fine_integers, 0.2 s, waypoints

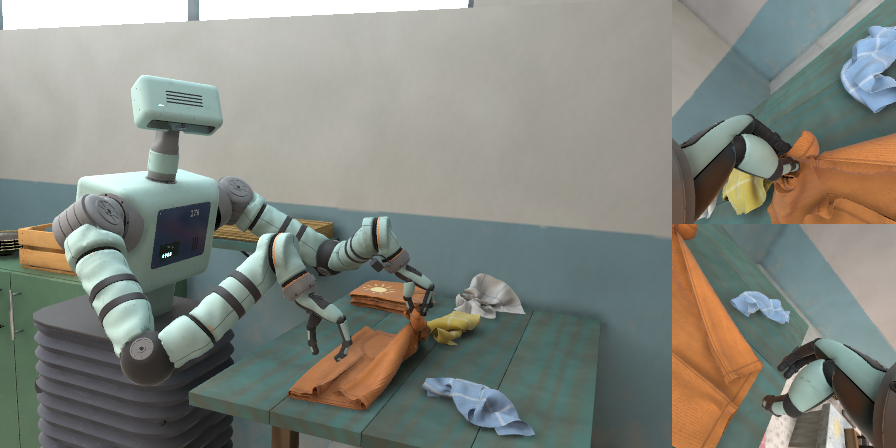R 534 -117 904, 1 0 -100, 100 0 1, 36, tips 13 15 104, 18 64 105, 3 63 105. L 617 182 903, 0 0 -100, -94 -34 0, 0, tips 13 -30 105, 18 -42 105, 4 -41 105. Base. Camera 985 -1119 1324, -40 90 -16, 91 41 3
53407,-11725,90427,22183,22205,89,3560,1268,1519,10402,1770,6361,10491,329,6317,10498,61697,18182,90326,25721,-17996,44,0,1330,-3047,10481,1799,-4213,10548,403,-4110,10547,0,0,0

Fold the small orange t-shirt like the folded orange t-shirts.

53447,-11725,90462,22178,22199,41,3640,1256,1526,10401,1807,6414,10474,330,6403,10501,61701,18256,90366,25728,-17981,-6,0,1894,-6925,8032,1436,-1534,8859,427,-2754,9623,5,39,2
